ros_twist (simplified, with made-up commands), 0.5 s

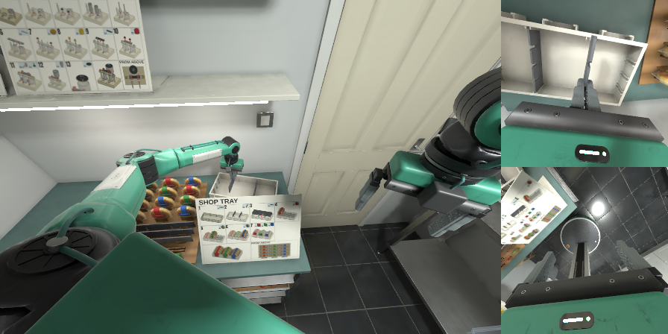R 404 -132 524, 0 0 -100, 0 -100 0, 110. L 661 402 135, -1 0 -100, -24 97 0, 3. Base. Head 26 43. Camera 132 37 808, 65 32 -68, 44 -90 0

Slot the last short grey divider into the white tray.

right_twist: {linear: {x: -0.001, y: 0.000, z: 0.000}, angular: {x: 0.00, y: 0.00, z: 0.00}}
right_gripper: {position: 0.110}
left_twist: {linear: {x: 0.011, y: -0.006, z: -0.027}, angular: {x: 0.00, y: 0.00, z: 0.04}}
left_gripper: {position: 0.000}
cmd_vel: {linear: {x: 0.000, y: 0.000}, angular: {z: 0.000}}
head: {pan: 0.00, tilt: 0.00}
